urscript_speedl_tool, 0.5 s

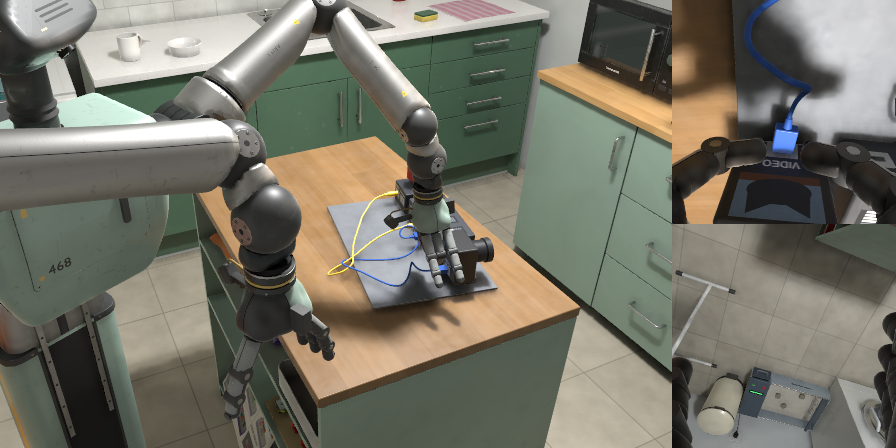R -78 620 613, 0 100 0, 65 0 76, 126, tips 0 -75 145, 23 74 147, 0 74 147, -23 74 147. L 197 822 1145, 11 99 0, -25 3 97, 20, tips 0 20 129, 23 -103 129, 0 -19 130, -23 -101 131. Base. Camera 900, 0 54 84, 100 0 0

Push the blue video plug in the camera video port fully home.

speedl(in_tool([0.001, 0.000, -0.001, 0.00, 0.00, 0.00]), a=5) # right
rq_move(0) # right
set_thumb([0.000, 0.000, 0.000]) # right
set_index([0.000, 0.000, 0.000]) # right
set_middle([0.000, 0.000, 0.000]) # right
set_ring([0.000, 0.000, 0.000]) # right
speedl(in_tool([0.004, 0.000, 0.071, 0.00, 0.00, 0.00]), a=5) # left
rq_move(214) # left
set_thumb([0.000, 0.000, 0.000]) # left
set_index([0.000, 0.000, 0.000]) # left
set_middle([0.000, 0.000, 0.000]) # left
set_ring([0.000, 0.000, 0.000]) # left
set_base([0.000, 0.000, 0.000])
